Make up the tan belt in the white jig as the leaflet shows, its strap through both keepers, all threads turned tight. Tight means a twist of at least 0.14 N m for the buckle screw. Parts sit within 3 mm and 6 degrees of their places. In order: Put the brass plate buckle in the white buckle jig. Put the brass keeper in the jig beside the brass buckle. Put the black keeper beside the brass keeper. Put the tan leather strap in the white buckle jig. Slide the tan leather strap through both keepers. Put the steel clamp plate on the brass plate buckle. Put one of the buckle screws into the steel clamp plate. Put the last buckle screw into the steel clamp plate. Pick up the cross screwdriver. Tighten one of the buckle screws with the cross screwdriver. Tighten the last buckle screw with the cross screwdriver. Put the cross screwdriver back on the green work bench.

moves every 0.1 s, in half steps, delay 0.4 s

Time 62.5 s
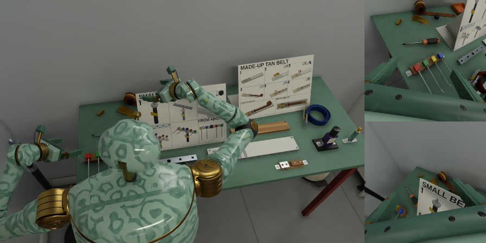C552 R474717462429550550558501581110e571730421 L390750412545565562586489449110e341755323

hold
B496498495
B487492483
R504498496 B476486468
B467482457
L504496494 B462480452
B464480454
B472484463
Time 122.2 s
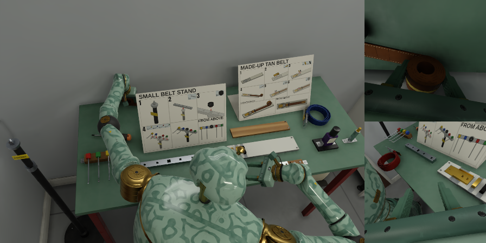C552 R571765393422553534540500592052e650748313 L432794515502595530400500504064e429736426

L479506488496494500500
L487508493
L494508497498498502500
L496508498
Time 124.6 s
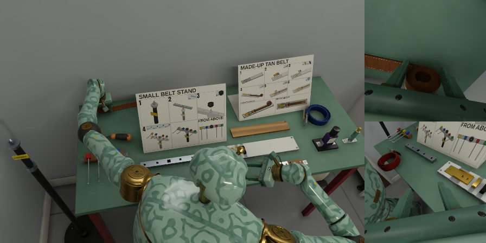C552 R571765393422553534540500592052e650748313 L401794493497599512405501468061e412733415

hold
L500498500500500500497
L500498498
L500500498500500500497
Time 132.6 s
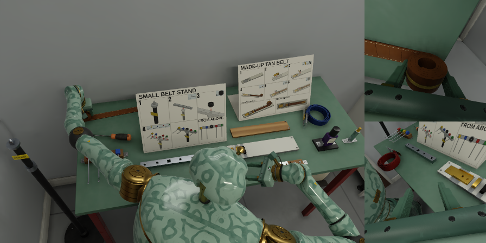C552 R571765393422553534540500592052e650748313 L378794487495598520404501473063e406732409

L498502500500500500500
hold
hold
hold
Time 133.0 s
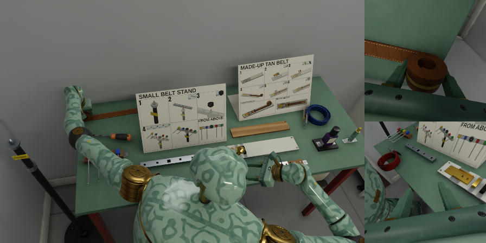C552 R571765393422553534540500592052e650748313 L378794487495598521403500476063e406732408

L498504500500500500516
hold
hold
hold
hold
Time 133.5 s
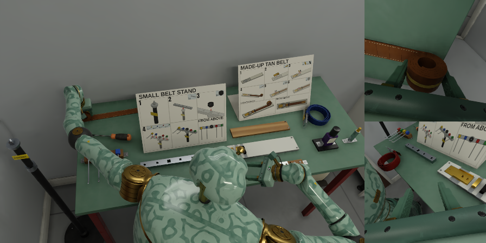C552 R571765393422553534540500592052e650748313 L378793487495598521403501476063e406732408

hold
hold
L500490498498502500500
L500478496498504502500
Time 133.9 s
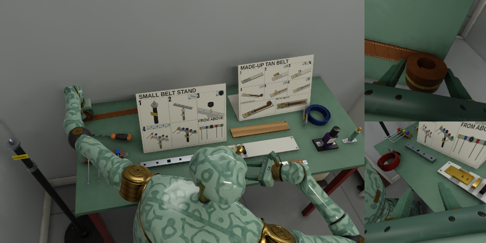C552 R571765393422553534540500592052e650748313 L378794487495598521403501476079e406732408

L501450494500508502500
L501424492500512500497
L516420495498522500500
L536436501496534502494
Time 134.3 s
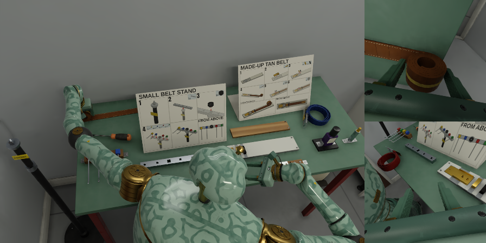C552 R571765393422553534540500592052e650748313 L378792487496598520403500477079e406732408

L555468509492550503500
L569498516488562505493
L579514521488568505500
L583518521488570505493
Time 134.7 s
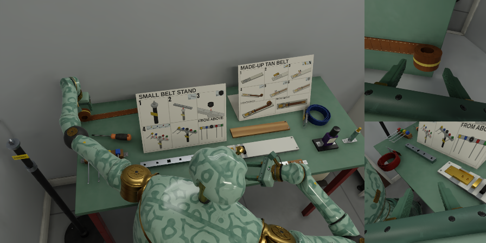C552 R571765393422553534540500592052e650748313 L380778486497598520401499490070e404728406

L583520519488570505500
L583520519488570505494
L579522519488568505500
L579524519490568505500
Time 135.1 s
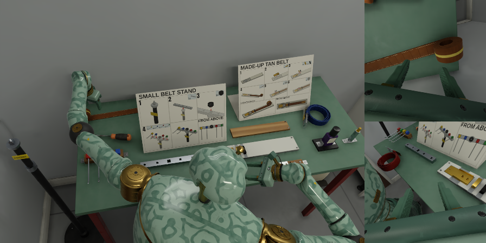C552 R571765393422553534540500592052e650748313 L395777489501599513406497535056e408727411

L577530519492566503500
L571538516496560502500
L553536511500544500500
L536524505500528500500
